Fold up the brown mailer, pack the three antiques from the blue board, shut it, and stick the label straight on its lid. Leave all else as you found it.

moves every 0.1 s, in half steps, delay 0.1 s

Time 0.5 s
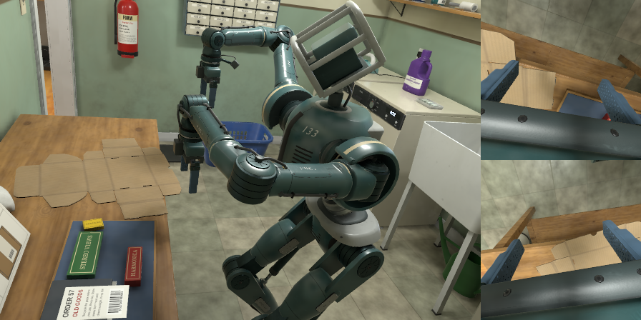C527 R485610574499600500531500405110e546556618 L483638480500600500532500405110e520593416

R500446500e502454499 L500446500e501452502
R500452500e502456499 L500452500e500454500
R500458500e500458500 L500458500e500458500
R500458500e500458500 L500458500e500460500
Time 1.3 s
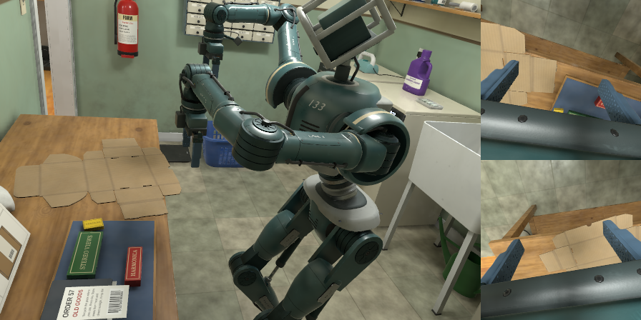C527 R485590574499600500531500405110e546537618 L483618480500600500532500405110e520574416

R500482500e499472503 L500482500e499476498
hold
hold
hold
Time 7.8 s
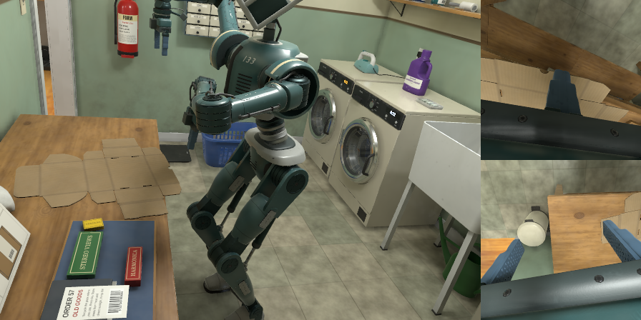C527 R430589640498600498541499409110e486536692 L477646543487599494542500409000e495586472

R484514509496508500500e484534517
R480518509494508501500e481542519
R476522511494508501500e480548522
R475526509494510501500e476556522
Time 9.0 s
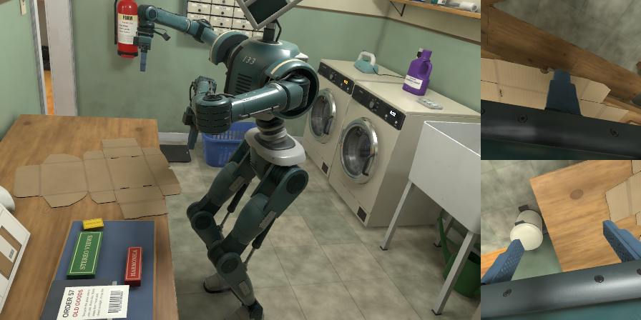C527 R411611637497599483519484403110e463578697 L477645543487599494542500409000e495585472

R464552438495510498500e440582455
R466550425495508498500e438576445
R472548410494504497500e441574436
R477546399494502494500e439564424
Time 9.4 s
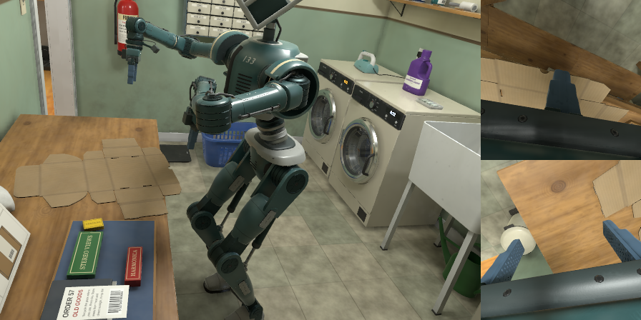C527 R404622621498598479513479403110e450596686 L477646543487599494542500409000e495586472

R484544386495498491500e438550415
R495540376497494490500e442540409
R504536368498488492500e445528402
R512532366501486493500e451516399
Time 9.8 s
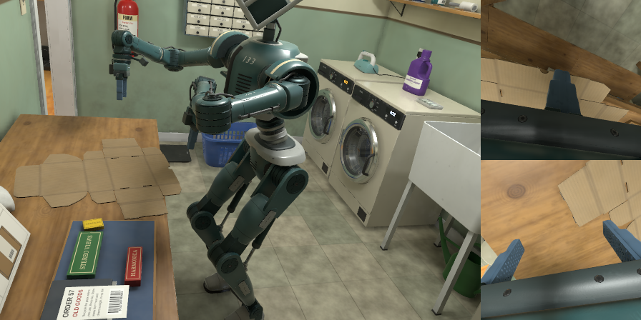C527 R402631595507597477515476404110e437605666 L477646543487599494542500409000e495586472

R519526370503484494500e456504397
R525522378505482497500e463496397
R527518386507484501500e469488401
R527514397511484503500e477482406
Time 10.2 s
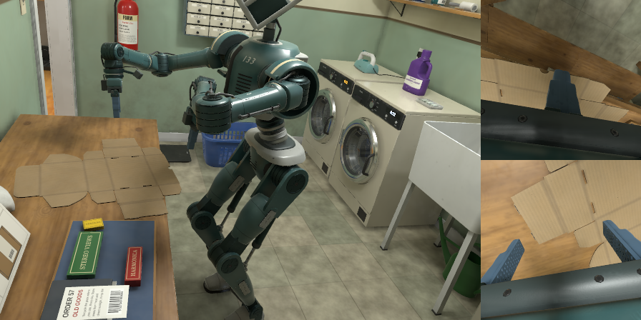C527 R407636568512598482526480406110e429604643 L477646543487599494542500409000e495585472

R526508409512486505500e482474412
R525506421511488508500e487470421
R523504433510488510500e493472431
R520502444510490510500e496472438
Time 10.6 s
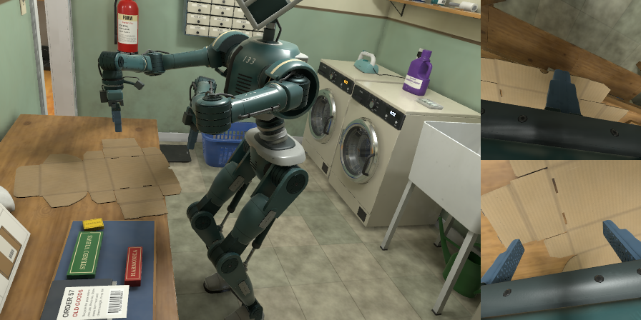C527 R413638551509599492536490407110e426598625 L477646543487599494542500409000e495586472

R515500451508492511500e500476445
R511500462507492510500e501480456
R510500472506494508500e503484467
R507498478504496507500e502486474
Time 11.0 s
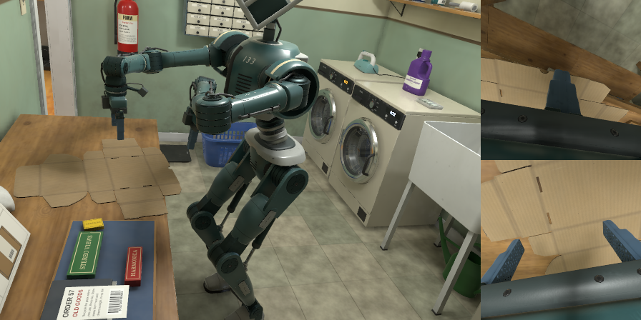C527 R415638542502600499542498409110e426594615 L477646543487599494542500409000e495586472

R504500486502498504500
R502500495
hold
hold
R500504500 L499504498
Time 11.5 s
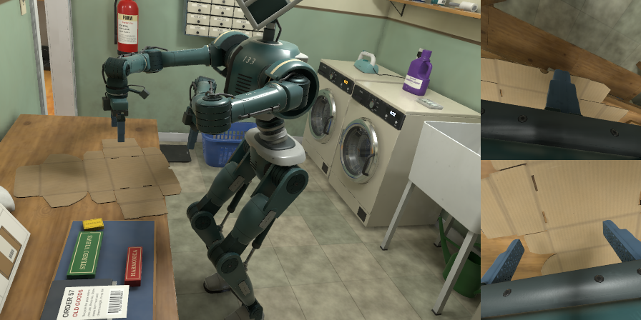C527 R416638540500600500542500409110e426593613 L477646543487599494542500409000e495586472

R498532496 L492528493496500509500
R496564493 L483560484490500519500
R493596488 L476592477485500531500
R493610488501502502460 L471612470482500539500e500558516
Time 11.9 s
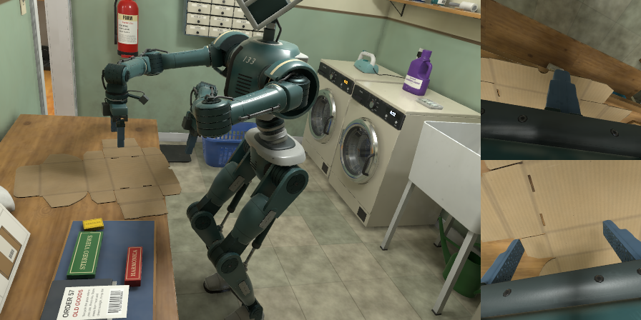C527 R415647539501600500542500409110e428599612 L475654541478597489542500409000e495592473

R495596491501502502460 L471610475482502539500e498562522
R499568494498500501460 L472592481485502535500e499558523
R498546496498500501460 L471546484491502521500
R499534498 L469498485496500509500
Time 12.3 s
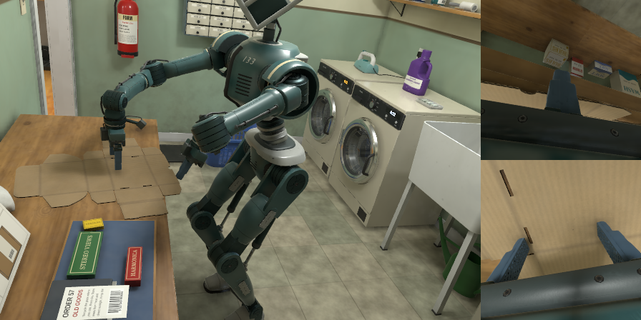C527 R414666537500600500541500409086e431605609 L469676536454586479542500409000e495602477

R499526503 L475462488
L482446492
L470432487e498446483
L454428482
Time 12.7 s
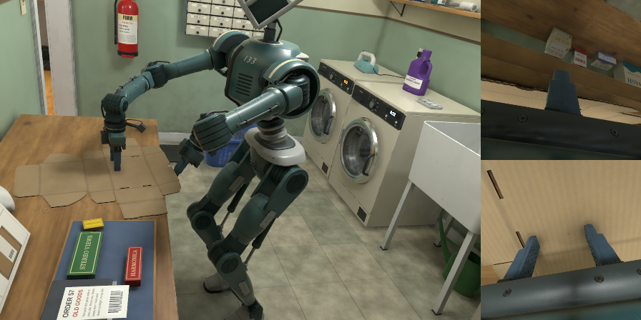C527 R415666536500600498542499409061e431606609 L465667534452585478541500409000e495595474

R498526510 L438434474
L429448470
L422470465e509468486
L417490463e503478494
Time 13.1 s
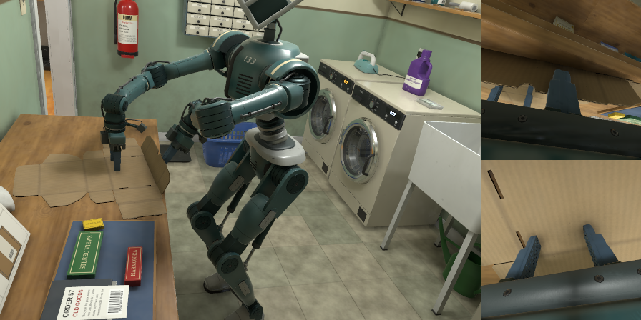C527 R415666536500600498541499409060e431606609 L450655528452585478542500409000e497586471

L425514466e498492501
L437532472e497512504
L455536479e497520506
L467534486e497514504
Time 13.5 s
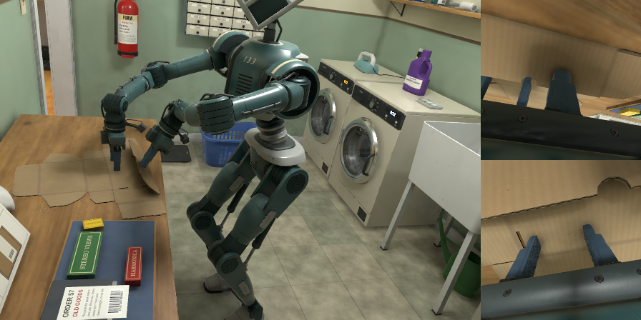C527 R414666536499600498541499409060e431606609 L439658522452585478542500409000e496586471

R501526506 L479532491e497512504
Le497510504
hold
L490522494
